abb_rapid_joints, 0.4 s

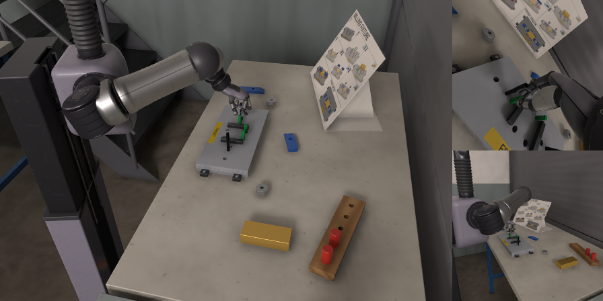R joints 108 -15 64 91 72 73 -62, 422 199 953, 0 0 -100, 99 -10 0, 8, tips 13 29 106, 19 50 106, 5 51 107, -8 36 47. Torso joints 824. Base. Camera 386 -980 1700, -1 79 -61, 100 -2 -4
MoveAbsJ [108.1,-14.5,63.7,91.2,71.7,73.3,-62.5], vmax, fine, tool0;
g_MoveTo 8.5;
Set_thumb [12.9,29.4,105.6];
Set_index [19.5,49.6,105.9];
Set_middle [5.4,51.3,106.6];
Set_ring [-8.3,36.0,46.8];
Set_torso [823.6];
Set_base [0.0,0.0,0.0];

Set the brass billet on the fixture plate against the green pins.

MoveAbsJ [113.4,-10.2,69.8,95.7,75.8,77.3,-65.3], vmax, fine, tool0;
g_MoveTo 61.7;
Set_thumb [12.9,1.7,105.1];
Set_index [19.7,77.2,105.5];
Set_middle [5.4,76.2,105.3];
Set_ring [-8.2,33.8,54.8];
Set_base [-0.2,0.2,0.0];
